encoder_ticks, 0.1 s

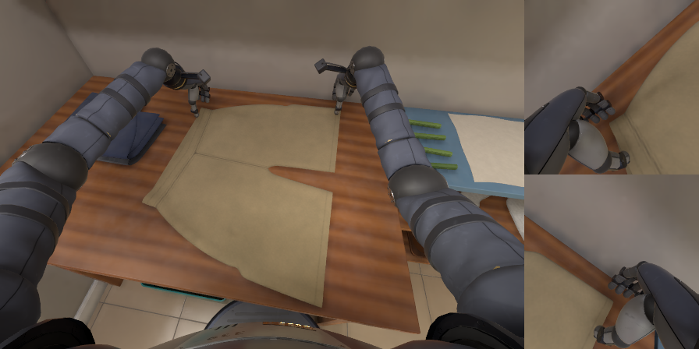R joints 54 13 -20 58 13 -73 19, 746 -253 56, 0 0 -100, 99 -17 0, 59, tips 15 10 124, 21 84 126, 4 84 125, -12 85 122, -28 87 109. L joints 65 25 -57 58 53 -59 11, 738 192 55, 0 0 -100, -96 26 -1, 59, tips 15 -10 125, 21 -84 125, 4 -84 125, -12 -85 122, -28 -87 109. Torso joints 627. Base. Camera 122 -1 547, 57 -1 -82, -1 -100 0
2664,2198,1821,2709,2196,1221,2267,59,15,10,124,21,84,126,4,84,125,-12,85,122,-28,87,109,2793,2335,1398,2711,2651,1379,2177,59,15,-10,125,21,-84,125,4,-84,125,-12,-85,122,-28,-87,109,627,0,0,2048

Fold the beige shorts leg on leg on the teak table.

2660,2197,1821,2706,2195,1227,2267,59,15,10,124,21,85,126,4,83,125,-12,85,122,-28,87,109,2790,2334,1398,2709,2650,1383,2176,59,15,-10,125,21,-84,125,4,-84,125,-12,-85,122,-28,-86,109,627,0,0,2048
